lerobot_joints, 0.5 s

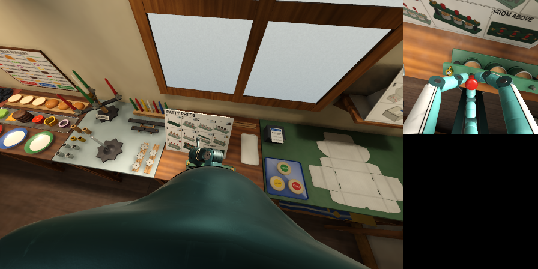R joints 1 -10 120 41 -88 113, 356 81 130, 10 7 -99, -32 -94 -10, 16, tips 0 -14 151, 14 8 151, -16 9 151. Torso joints 828. Base. Camera 97 12 887, 50 9 -86, 17 -99 0
{"j1.pos": 0.5, "j2.pos": -10.5, "j3.pos": 119.6, "j4.pos": 41.5, "j5.pos": -88.5, "j6.pos": 113.4, "grip.pos": 11, "thumb_x.pos": 0.0, "thumb_y.pos": -14.5, "thumb_z.pos": 151.0, "index_x.pos": 14.2, "index_y.pos": 8.2, "index_z.pos": 150.9, "middle_x.pos": -15.5, "middle_y.pos": 8.9, "middle_z.pos": 150.9, "t1.pos": 828.0, "forward.pos": 0.0, "left.pos": 0.0, "turn_left.pos": 0.0}

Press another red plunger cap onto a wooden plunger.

{"j1.pos": 4.5, "j2.pos": -8.5, "j3.pos": 118.4, "j4.pos": 49.0, "j5.pos": -101.0, "j6.pos": 96.7, "grip.pos": 1, "thumb_x.pos": 0.0, "thumb_y.pos": -8.4, "thumb_z.pos": 148.7, "index_x.pos": 0.3, "index_y.pos": 4.3, "index_z.pos": 145.1, "middle_x.pos": -3.3, "middle_y.pos": 4.9, "middle_z.pos": 145.7, "t1.pos": 828.0, "forward.pos": 0.0, "left.pos": 0.0, "turn_left.pos": 0.0}
